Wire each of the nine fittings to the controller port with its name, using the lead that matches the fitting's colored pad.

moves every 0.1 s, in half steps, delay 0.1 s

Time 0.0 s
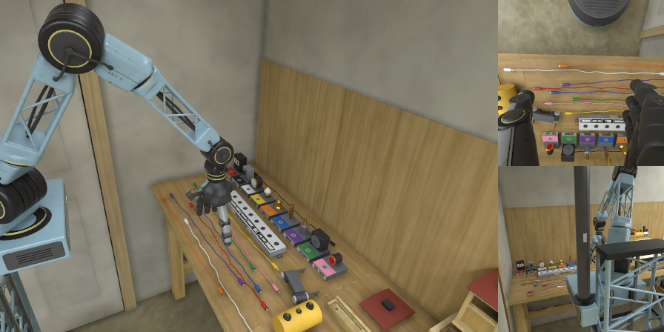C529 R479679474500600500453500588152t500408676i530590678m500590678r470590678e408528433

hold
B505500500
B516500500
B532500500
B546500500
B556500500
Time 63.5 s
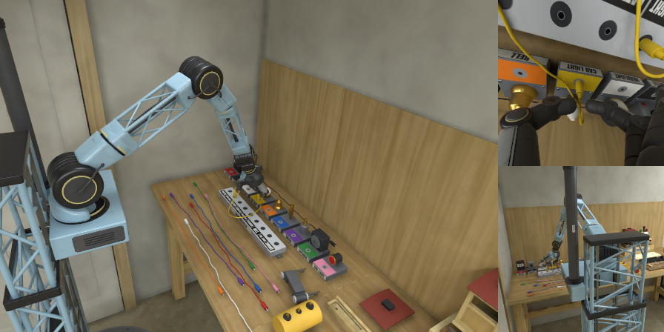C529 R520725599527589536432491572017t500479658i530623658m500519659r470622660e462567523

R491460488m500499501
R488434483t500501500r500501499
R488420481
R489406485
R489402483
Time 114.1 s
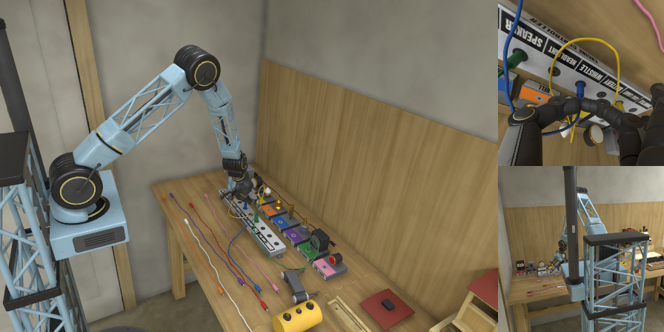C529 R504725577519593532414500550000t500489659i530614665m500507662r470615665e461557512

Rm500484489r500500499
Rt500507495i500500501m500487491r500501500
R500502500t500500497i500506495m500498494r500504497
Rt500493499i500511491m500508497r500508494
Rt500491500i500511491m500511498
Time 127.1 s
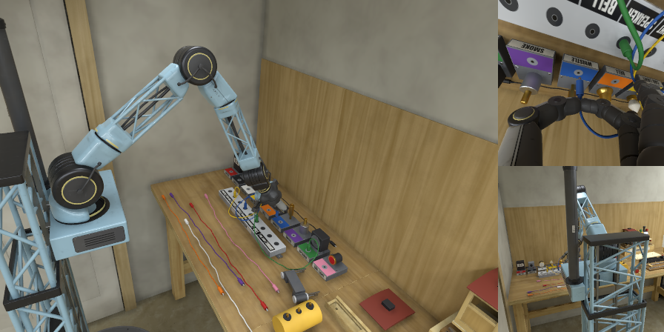C529 R541717552540583539429500571000t500489658i530595676m500507661r470595676e460557514

R507510504t500522483i500498501m500465470r500498501
Rt500520486i500494502m500469475r500494502
Rt500517488i500493503m500473480r500493503
Rt500514491m500478485
Rt500513492i500499500m500479486r500499500
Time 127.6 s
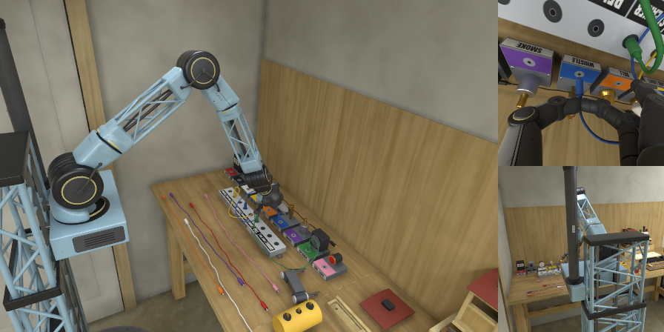C529 R542718552540583539429500571000t500489659i530589679m500507661r470589679e461559514

R500506502502500498500i500502499r500502499
R505522505508500494500i500504498r500504498
R508530508510500490500t500513491r500504498
R510526510t500514490i500503499m500478484r500503499
R510514509t500513491m500479485r500502499
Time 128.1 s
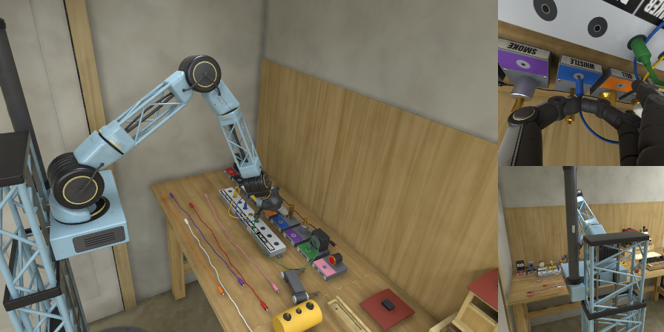C529 R543723554543579543429500571000t500489659i530593677m500507662r470593677e462564520

R510510509
R507512506
R502514500r500501500
R499512494
Rt500515490m500476483
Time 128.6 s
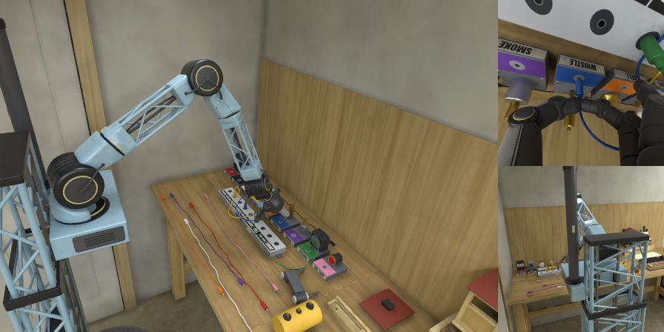C529 R545725555544579544429500571000t500489659i530595676m500507661r470595676e463567522

Rt500517488m500472479
R498504500500500500500t500520485m500469475
Rt500522483m500466471
Rt500525480m500463466
R500504500494500507500
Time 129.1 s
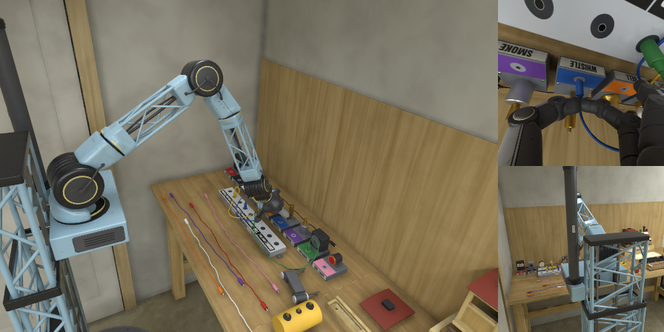C529 R545726554544579544429500571000t500489659i530595676m500507661r470595677e463567522

R502504500487500513500
R504504499484500517500
R502504498484500515500
R498506498489500512500
R498506500492500508500e533500436
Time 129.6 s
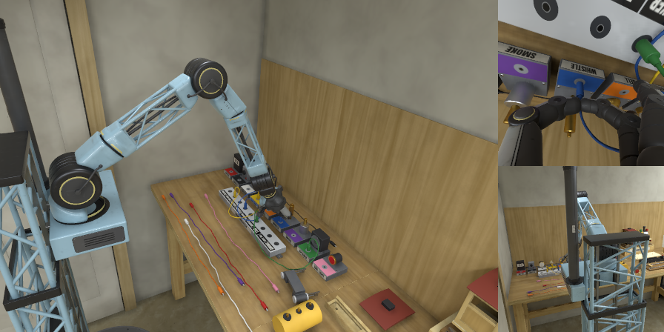C529 R545726554535587535430500571000t500489659i530594677m500507661r470595677e469564508

R502502500495500505500e530502441
R506506499495500503500
R504512499495500503500
R502510498495500505500e556530388
R502500498496500507500e559536370
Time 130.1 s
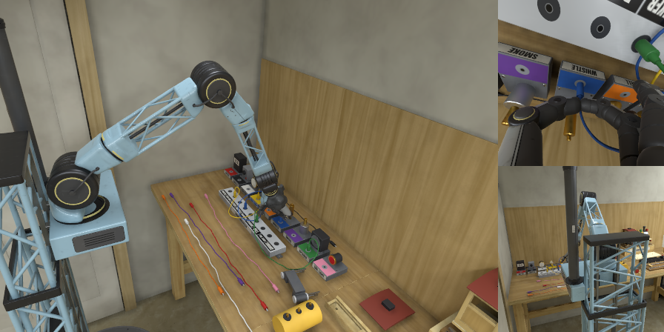C529 R545727554532590530430501571000t500489659i530594677m500507661r470595677e477567492

R502494498496500507500e549534386
R502494498497500505500e531528427
R500498502497500505500t500523482m500464469r500499500e518520459
R500498502497500505500t500520485i500496502m500468474r500496502e513518472
R500502500497498505500t500517488i500493503m500472479r500493503e510514482
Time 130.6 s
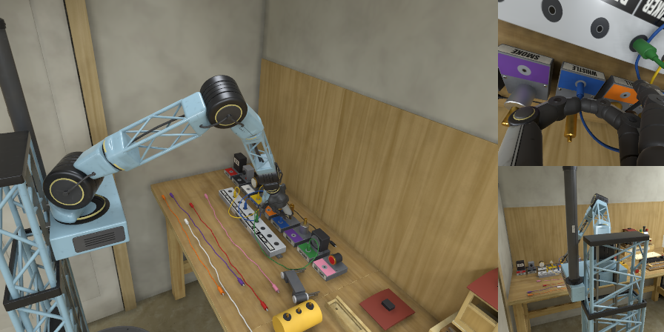C529 R545726554527592527430500571000t500489659i530594677m500507661r470593677e485573474

R500508500t500514490i500494502m500476483e507512495
R500516500t500513492i500498500m500479486r500498500e505510505
R500524500t500514490i500502499m500477484r500502499e506512512
R500526500t500516489i500504498m500474481r500505498e506514512
Rt500519487i500504499m500471478r500505498e506514510
